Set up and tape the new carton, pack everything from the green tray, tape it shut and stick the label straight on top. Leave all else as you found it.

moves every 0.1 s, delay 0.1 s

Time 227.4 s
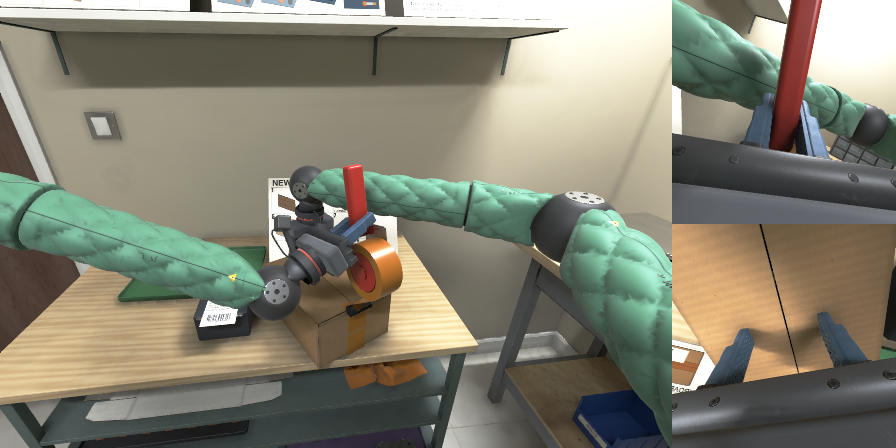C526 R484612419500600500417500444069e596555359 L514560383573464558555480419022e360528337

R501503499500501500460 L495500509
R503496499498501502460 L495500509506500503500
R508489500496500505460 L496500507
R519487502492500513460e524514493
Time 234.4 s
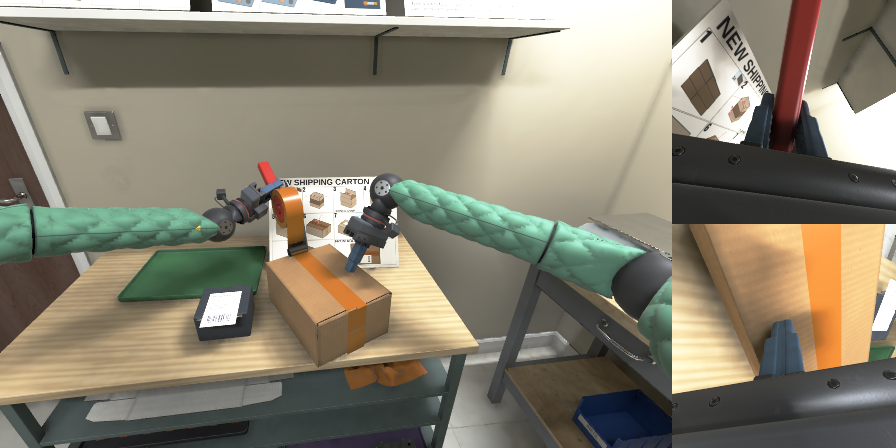C526 R508612412458586472429450451000e628575345 L458575469562478576531418452022e349549331

L497508505
L498510503e510506509
L500511500
L503512496
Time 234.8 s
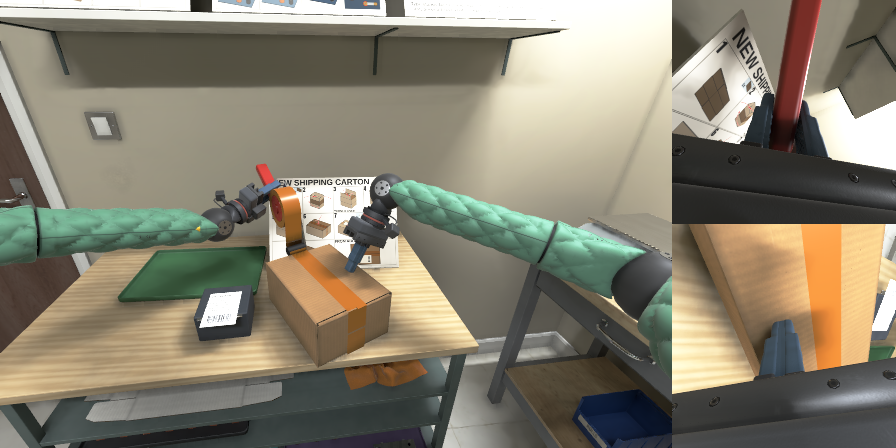C526 R508612412458586473429450451000e628575345 L456577472561479577529416454022e350550332

L504508494
L504498495
L505496494
L504497495
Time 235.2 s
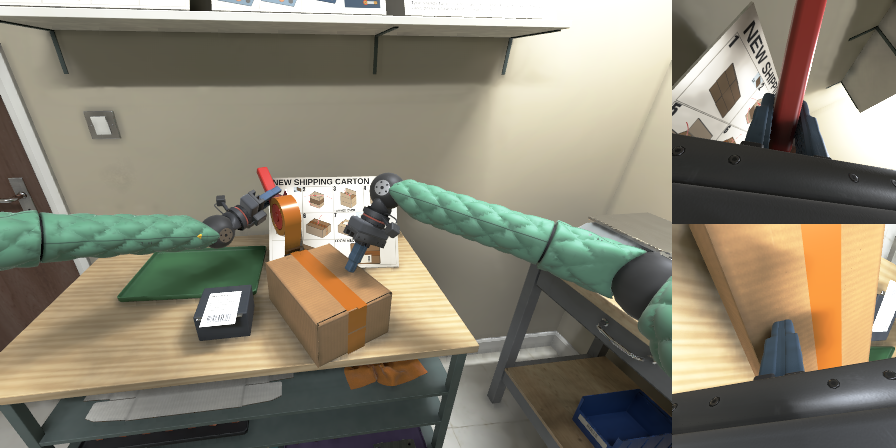C526 R508612411458586472429449451000e628575344 L457581470562478576532420450022e351551332

hold
hold
L502500498
L502503498
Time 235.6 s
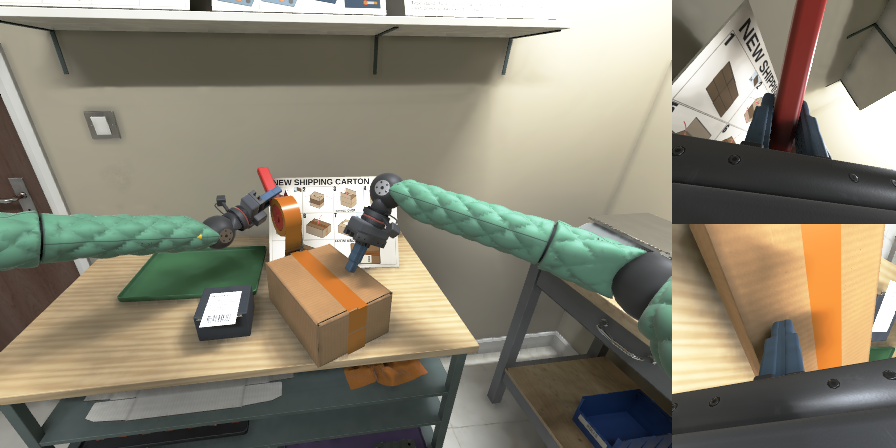C526 R508612411458586472429450451000e628575344 L457581470562477575533421449022e350552332

L502508498
L502510498
L502512498
L503512498
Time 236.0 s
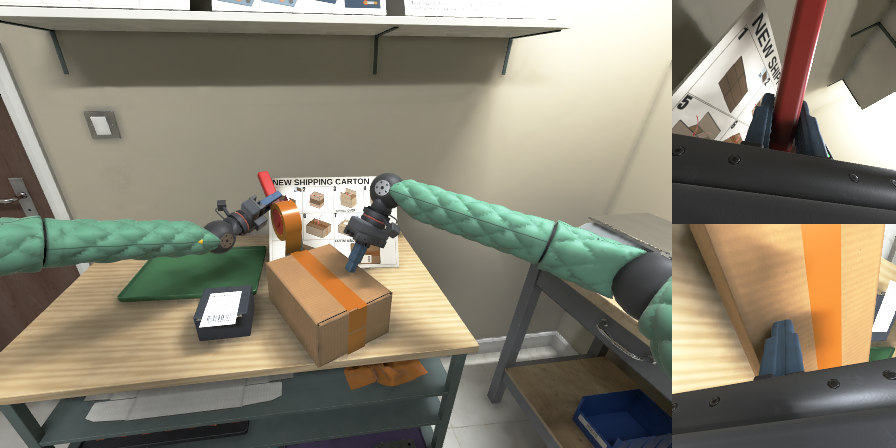C526 R508612411458586472429450451000e628575344 L457585470562477575533421449022e351553333

L503513498e510508509
L503511497498500499500
L507499491503500502500
L511488485508500505500
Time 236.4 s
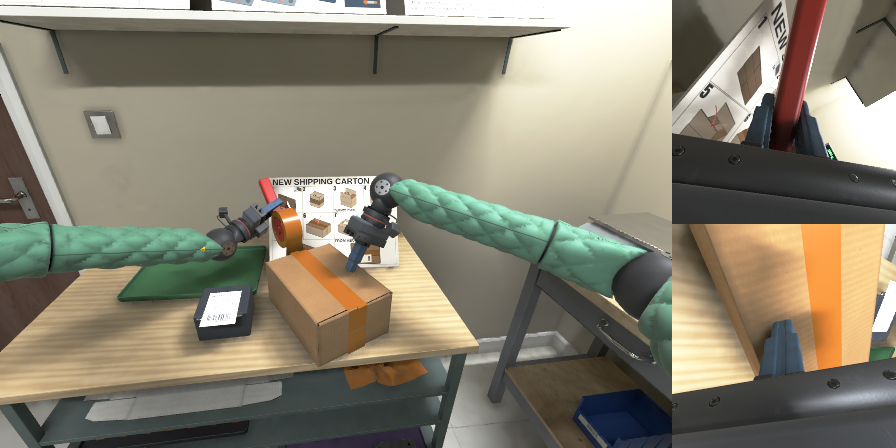C526 R508612411458586472429450451000e628575344 L457591469562477575534422448022e352555334

L512482483509500506500
L511484484509500506500
L510486485508500505500
L509489487506501504500e505497504
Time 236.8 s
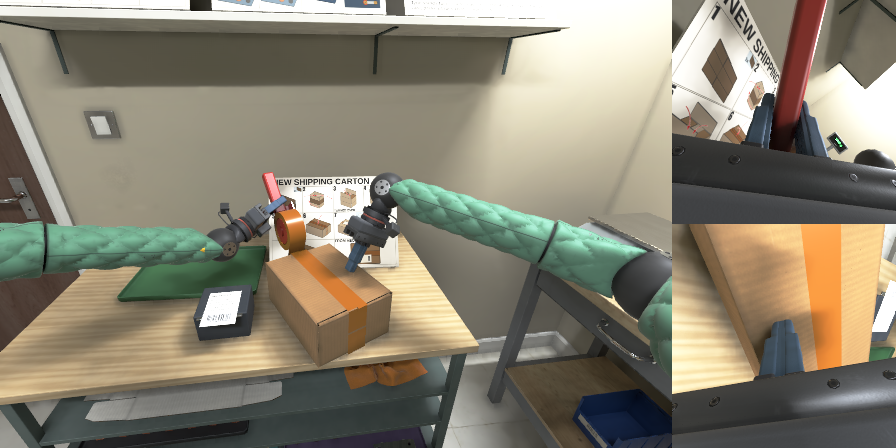C526 R508612412458586472429450451000e628575344 L461585463564472571541434437022e350555332

Re494503503 L506493491502500501500
hold
L503499497
hold
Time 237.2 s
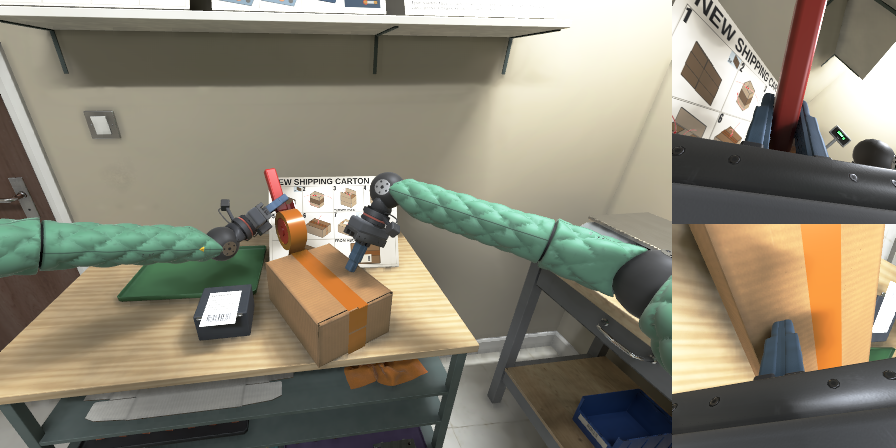C526 R508611411458586472429450451000e628574345 L463583461566470569543440433022e350552332

L501499500
L496495508
R500504498 L489488515
R500496498 L484477510
R500488498501500499540 L484470499
